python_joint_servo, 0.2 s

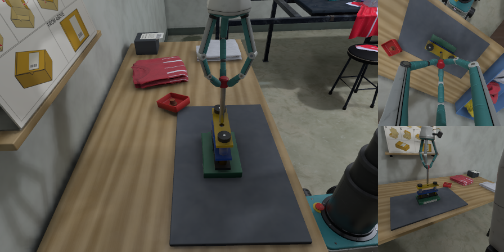R joints 125 24 -114 91 -62 80 154, 518 -16 257, 0 0 -100, 9 100 0, 17, tips 0 -16 199, 13 7 198, -13 7 198. Torso joints 313. Camera 625 473 542, -4 -77 -64, -100 8 -4
arm.servo_j([2.175, 0.418, -1.998, 1.584, -1.086, 1.399, 2.682])
arm.gripper.move(0.017)
arm.move_thumb(0.000, -0.016, 0.199)
arm.move_index(0.013, 0.007, 0.198)
arm.move_middle(-0.013, 0.007, 0.198)
torso.move(0.313)

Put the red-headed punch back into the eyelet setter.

arm.servo_j([2.173, 0.425, -2.001, 1.592, -1.091, 1.394, 2.684])
arm.gripper.move(0.002)
arm.move_thumb(0.000, -0.007, 0.196)
arm.move_index(0.001, 0.000, 0.194)
arm.move_middle(-0.001, 0.001, 0.194)
